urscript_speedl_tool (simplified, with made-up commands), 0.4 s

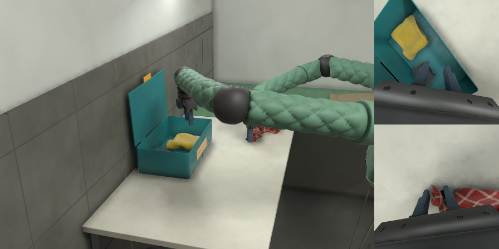R 286 840 1915, 0 100 -1, 3 1 100, 33. L -8 654 1703, 6 97 22, 35 19 -92, 34. Base. Camera 855, -1 37 93, 100 3 0

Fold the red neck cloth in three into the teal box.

right: speedl(in_tool([0.002, -0.008, 0.002, -0.01, 0.01, 0.00]), a=5)
right: rq_move(236)
left: speedl(in_tool([0.021, 0.129, -0.033, -0.05, -0.06, -0.70]), a=5)
left: rq_move(177)
set_base([0.000, 0.000, 0.000])
